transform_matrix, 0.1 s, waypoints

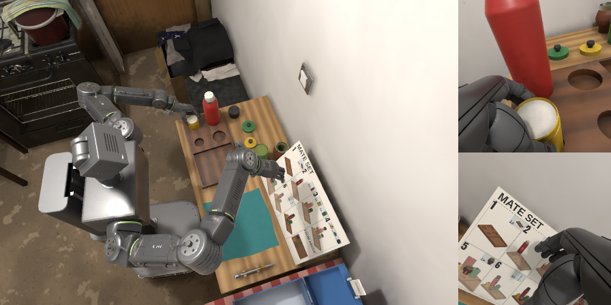R 568 -14 315, 0 0 -100, 100 0 0, 81, tips 13 -10 103, 18 89 104, 3 90 105, -11 90 102, -24 88 86. L 295 416 69, 18 -42 -89, -92 -40 0, 46, tips 13 -11 105, 20 -69 106, 5 -71 105, -9 -36 47, -18 -35 43. Base. Camera 417 -397 1300, 3 44 -90, 99 -14 -4
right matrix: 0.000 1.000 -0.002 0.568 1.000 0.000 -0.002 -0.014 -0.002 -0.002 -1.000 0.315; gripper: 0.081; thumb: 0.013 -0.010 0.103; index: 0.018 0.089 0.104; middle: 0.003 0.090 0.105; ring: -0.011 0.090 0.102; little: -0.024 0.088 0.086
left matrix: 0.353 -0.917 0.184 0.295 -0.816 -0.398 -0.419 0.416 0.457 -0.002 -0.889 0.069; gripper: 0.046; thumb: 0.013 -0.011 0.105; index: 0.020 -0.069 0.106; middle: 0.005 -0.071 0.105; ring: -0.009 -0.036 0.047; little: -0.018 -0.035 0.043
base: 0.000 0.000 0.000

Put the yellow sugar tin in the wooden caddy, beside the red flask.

right matrix: 0.000 1.000 -0.001 0.568 1.000 0.000 -0.001 -0.014 -0.001 -0.001 -1.000 0.314
left matrix: 0.353 -0.918 0.183 0.295 -0.817 -0.398 -0.418 0.417 0.456 -0.002 -0.890 0.068; gripper: 0.033; thumb: 0.013 -0.015 0.105; index: 0.020 -0.068 0.106; middle: 0.005 -0.069 0.105; ring: -0.008 -0.035 0.047; little: -0.018 -0.034 0.043
